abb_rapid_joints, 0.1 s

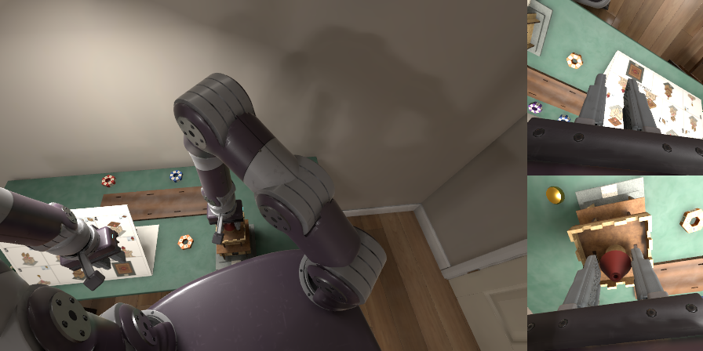R joints -33 47 3 127 -5 3 52, 320 -23 1006, 0 -1 -100, 24 97 -1, 40. L joints 19 3 26 133 0 17 -13, 281 267 1121, 1 0 -100, -10 100 0, 24. Torso joints 891. Base. Camera 7 -22 1753, 51 -18 -84, -34 -94 0
T_ROB_R: MoveAbsJ [-32.7,47.1,2.7,127.5,-5.0,3.0,51.7], vmax, fine, tool0;
T_ROB_R: g_MoveTo 40.1;
T_ROB_L: MoveAbsJ [19.3,3.3,26.2,133.4,-0.3,16.5,-13.4], vmax, fine, tool0;
T_ROB_L: g_MoveTo 24.5;
Set_torso [890.8];
Set_base [0.0,0.0,0.0];

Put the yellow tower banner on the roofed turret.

T_ROB_R: MoveAbsJ [-32.8,46.8,2.5,127.7,-4.7,3.4,51.5], vmax, fine, tool0;
T_ROB_R: g_MoveTo 58.1;
Set_base [0.0,-0.1,0.0];
